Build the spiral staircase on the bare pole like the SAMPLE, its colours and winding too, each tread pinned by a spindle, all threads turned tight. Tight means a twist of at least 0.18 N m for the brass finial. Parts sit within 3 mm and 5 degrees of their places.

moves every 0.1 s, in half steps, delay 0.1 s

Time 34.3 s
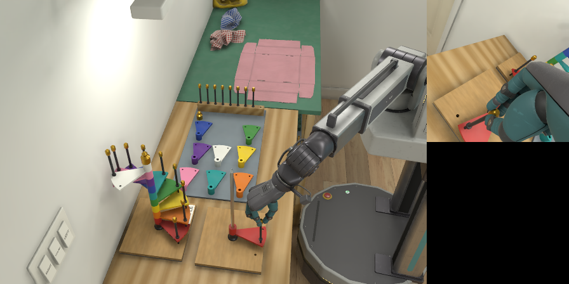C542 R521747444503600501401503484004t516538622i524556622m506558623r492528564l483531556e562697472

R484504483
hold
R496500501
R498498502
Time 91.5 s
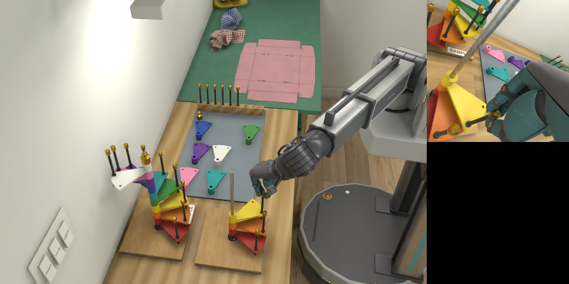C542 R523736461506600501431503572004t514536622i524554621m506557622r492529564l483531557e558687463

Rt501509497m500493497
Rt501510497i499497499
Rt501511496m500492496
Rt501509497m499494497
Rt500503499i500499500m500498499r500500499
R498498502t500499500i500501500m500501500r500500501
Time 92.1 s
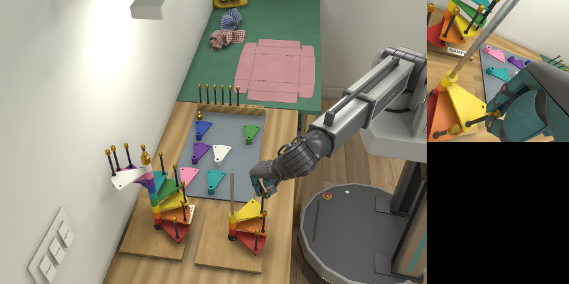C542 R523736462506600501431503572004t515536622i524554621m506557622r492529564l483531557e558687464

Rr499500500
Rt500499500i500501500m500501500r500500499
Rt500499500i500501500m500501500r500500499
Rt500497500i500503501m500503500
Rt500493500i500509502m500507500r500500503l500500502
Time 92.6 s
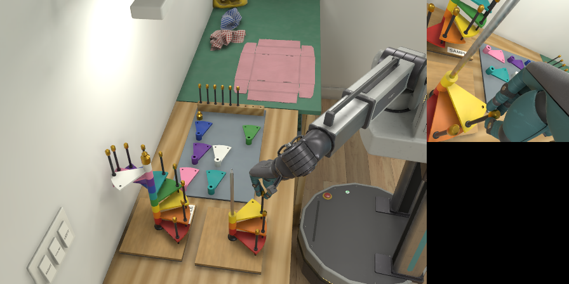C542 R523736462506600501431503572008t515534622i524555621m506559623r492529565l483531557e558687464

Rt500491500i500513502m500510500r499501507l500500505
Rt500490500i500514501m500511500r499501505l500501510
Rt500489500i500513500m500511500l500501506
Rt500489500i500511499m500511500r500501503
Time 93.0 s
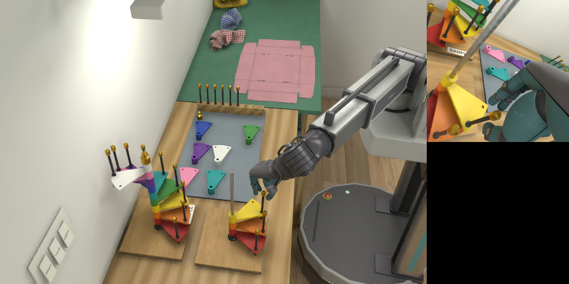C542 R523736462506600501431503572025t515527622i524566623m507567623r492529569l483530560e558687464

Rt500493500m500507500r500501503l500501502
Rt501498500m500503500r500501503l500501503
R498496502500498500500r499501503
R497480505500496500500r499501503l500501502
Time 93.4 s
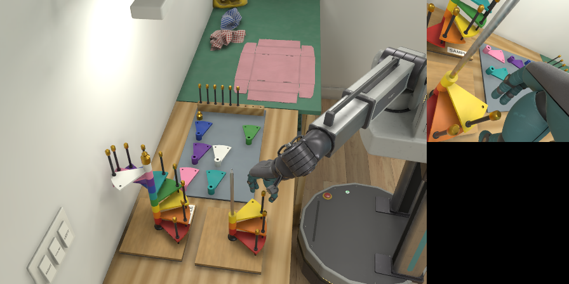C542 R523736462506600501431503572048t515516622i524579623m507579623r492531574l482532566e558687464

R496462509498492500500l500501502
R492456527498480500500r500500502
R487456550498468502500l500500502
R478468575498462502500
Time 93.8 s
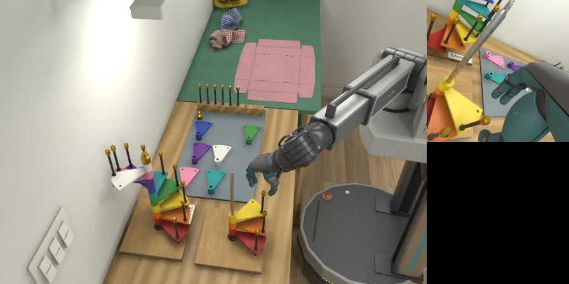C542 R522729464505600501425503566048t515516622i524579623m507579623r491532578l482533568e559681468

R468484593497462503500l500500502
R462500603495464503500
R460508605493466504500
R460516603491468504500
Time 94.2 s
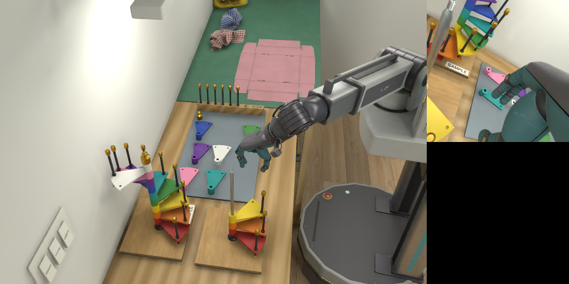C542 R516725482503600500410503543048t515516622i524579623m507579623r491531579l482532570e559679491

R460522603491470504500
R462526605489470505500
R464530605487470505500
R466536604484470504500
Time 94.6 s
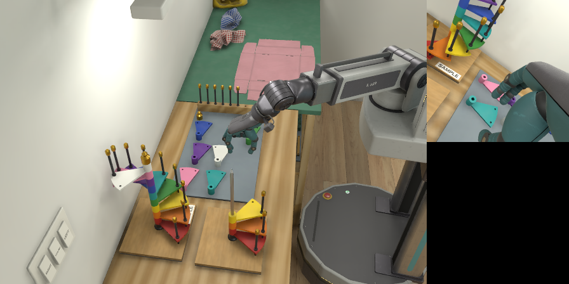C542 R508730504502600493402503519048t515516622i524579623m507579623r491531579l482532570e556683519

R471538605484470504500
R479542605484472502500
R487544605484474500500
R495546604484474500500
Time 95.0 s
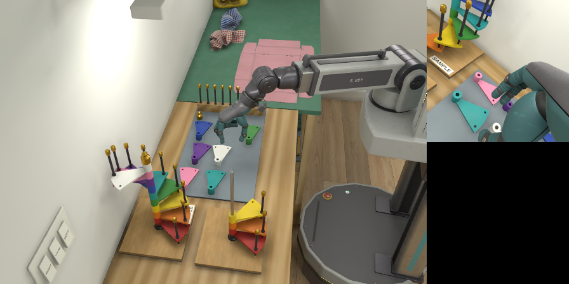C542 R502738526503598481400502497048t515516622i524579623m507579623r491531579l482532570e552691547

R503546604481476498500
R511548602481478498500
R519548600483478496500
R528548598483480496500
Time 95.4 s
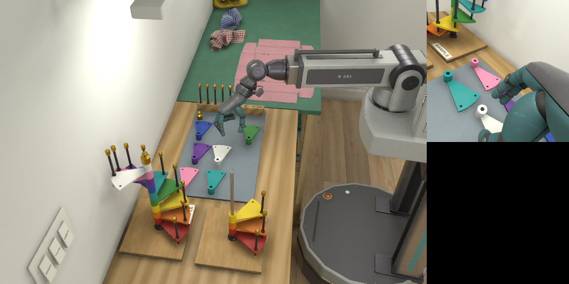C542 R502747545508595470402502480048t515516622i524579623m507579623r491531579l482532570e550702573

R536548596482484494500
R543550591482484494500
R543550580482484492500
R533540554484486491500
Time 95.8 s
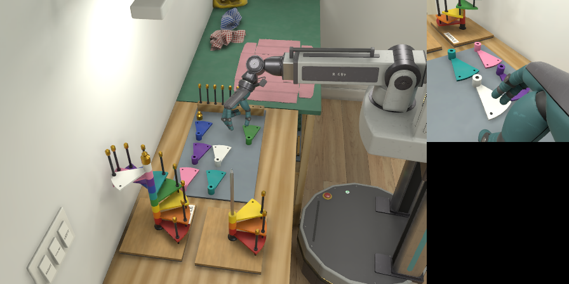C542 R511759568516589457406500465048t515516622i524579623m507579623r491531579l482532570e552713596

R520530526488490492500
R508516508
R502504502498498498500
hold
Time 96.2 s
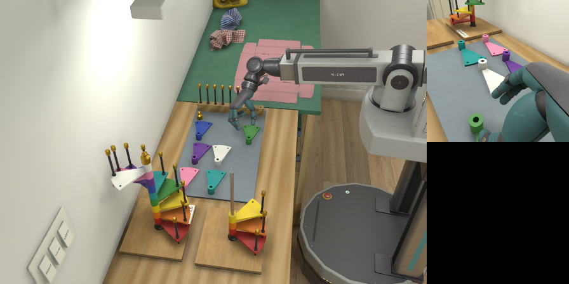C542 R516765575523584450409501459048t515516622i524579623m507579623r491531579l482532570e552721606

R498500502
hold
hold
R504514491502500500500t500503500i500497500m500497500
R508530482t500504500i500495500m500495500
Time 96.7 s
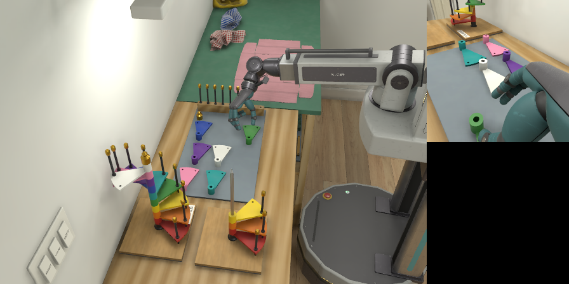C542 R516765575524583450409500458048t515516622i524579623m507579623r491531579l482532570e552721607

R509540477500502500500
R509542475500502500500i500496500m500496500
R510536479t499503500i500497500m500496500
R507528486t499503500i500497500m500496500
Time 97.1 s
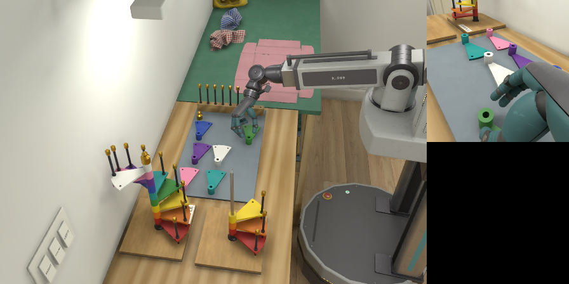C542 R518773570523584450409501459039t516520622i524574623m507574623r491531579l482532570e554727602

R503516493t500504500i500497500m500496500
R500506498t500504500i500497500m500496500
Rt500505500i500497500m500496500
Rt500505500i500497500m500496500
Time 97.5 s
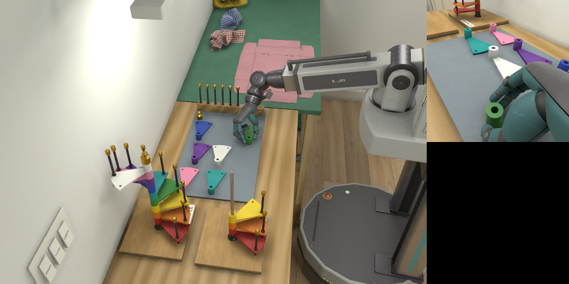C542 R519777568523584451409501459031t515524622i524570623m506569623r491531579l482532570e555730600

Rt500505500i500497500m500496500
Rt500505500i500497500m500496500
Rt500505500i500497500m500496500
Rt500500499i500497500m500501500
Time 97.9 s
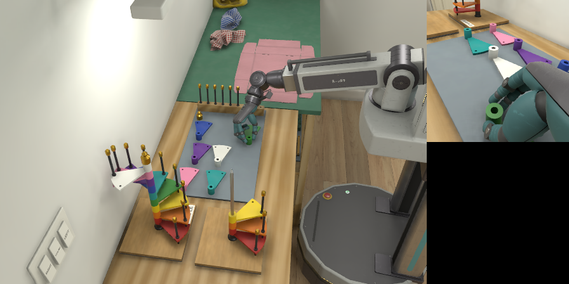C542 R519777568523584451409501459020t515530622i524566623m507564623r491531579l482532570e555730600

Rt500499500i500497500m500501500
Ri500497500
Ri500497500
Rt500502499i500501500m500499499
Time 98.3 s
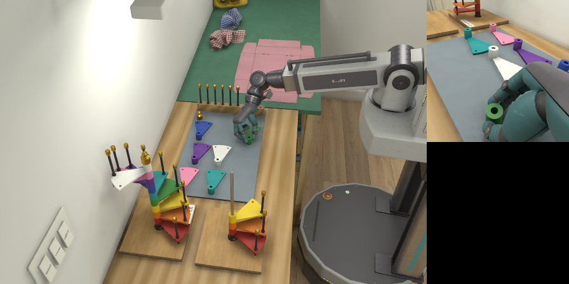C542 R519777568523584451409501459021t515529622i524563623m507565623r491531579l482532570e555730600

Rt501508498i499499500m500496499r500499498l501500500
Rt501510497i499498499r500499496l501499496
Rt501508498i499496499
Rt501509497i499495499m499495498r500499496l502499496
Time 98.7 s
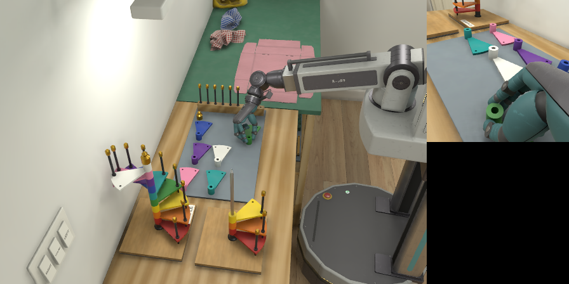C542 R519777568523584451409501459018t515531622i524563623m507564623r491531576l482532568e555730600

Rt501510497i499495499m499494498r500499496l502500496
Ri499495499r500499496l501500496
Rt500511497i499494499m500494498r500499496l501499496
Rt500512496r500499496l500499496
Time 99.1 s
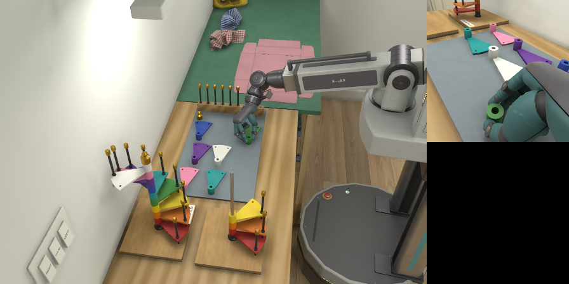C542 R519777568523584451409501459017t515531622i523562623m506563622r491530572l484531562e555730600

Rm500494498r500499496l500500496
Rt501513496r500499496
R500498500t501514496r500500496l500500498
R500488500r500500496
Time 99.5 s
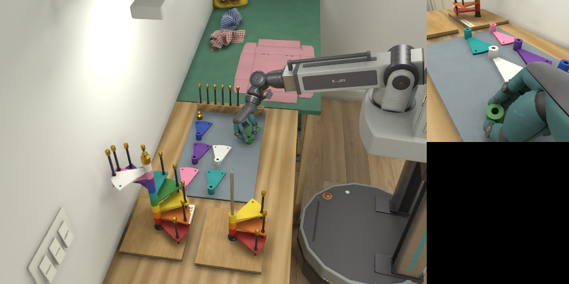C542 R519777568523584451409501459017t515531622i523562623m506563622r492528568l483531558e555730600

R498472500t501514495m500493497
R496446493498498498500t501515495r500500497
R494424481496498499500
R488414464496498499500t501516495i500495499m499492497
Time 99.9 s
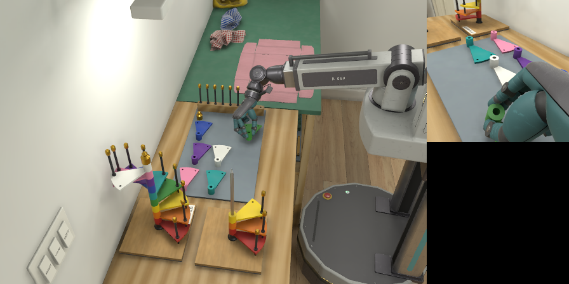C542 R519768566524583450409501458016t515531622i523561623m507563622r492528565l483531556e555724600

R482414447495500497500t501516494r500501498
R481420433
R481426424496502499500
R480432420
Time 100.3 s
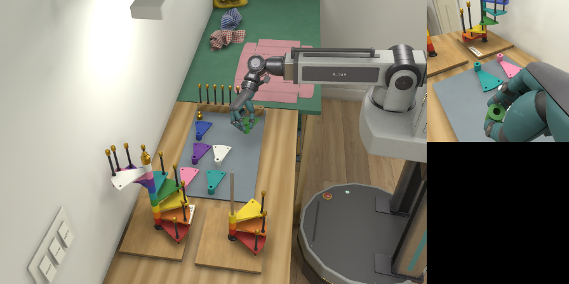C542 R515750554525582449409502458015t515532622i524561623m506563623r492529565l483531556e552710591

R479436419496504501500
R481438416498506500500
R485438415500508500500
R487438415500510500500
